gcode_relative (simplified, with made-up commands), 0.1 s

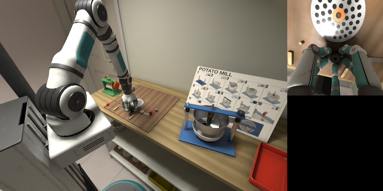R 410 251 1025, 0 0 -100, -31 -95 0, 42, tips 0 -29 146, 28 -9 147, 17 24 147, -17 24 146, -28 -9 146. Base. Camera 96 -456 1650, 44 70 -56, 81 -58 -10

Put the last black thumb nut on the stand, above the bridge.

G91 G1 X0.0 Y0.0 Z0.0 A0.0 B0.0 C0.0 S41.0
M100 (thumb) 0.0 1.1 0.0
M100 (index) -2.1 0.0 0.0
M100 (middle) -1.1 -1.0 0.0
M100 (ring) 1.0 -0.9 0.1
M100 (little) 1.1 -0.1 0.0
